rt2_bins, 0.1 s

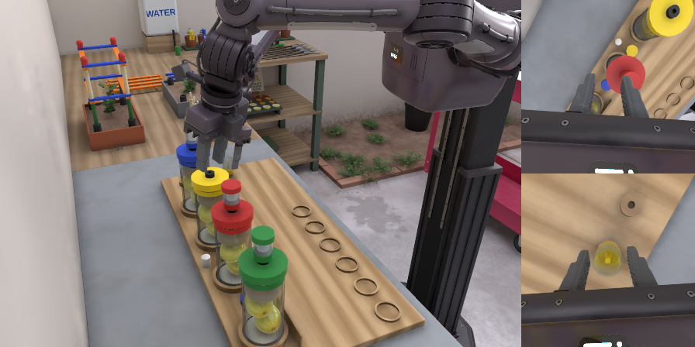R 527 -263 65, 21 15 -97, 59 -81 0, 46. L 653 209 333, 15 -21 -97, -81 -59 1, 32. Base. Camera 766 952 727, -24 -84 -49, -96 27 -1

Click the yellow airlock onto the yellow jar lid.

0 128 128 128 128 128 128 148 128 128 128 128 128 128 181 128 128 128
